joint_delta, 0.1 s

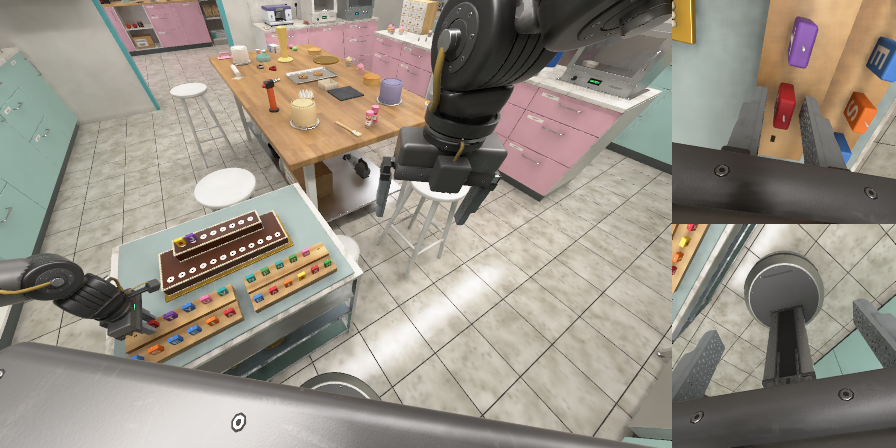R joints 156 9 -127 122 -34 44 -156, 377 -86 499, 0 0 -100, 0 -100 0, 110. L joints 78 90 -124 112 -46 -16 53, 245 562 75, 0 0 -100, -79 -61 0, 29. Torso joints 858. Camera 126 10 749, 64 9 -77, 13 -99 0

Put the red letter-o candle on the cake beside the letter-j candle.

L500502500498503507500471
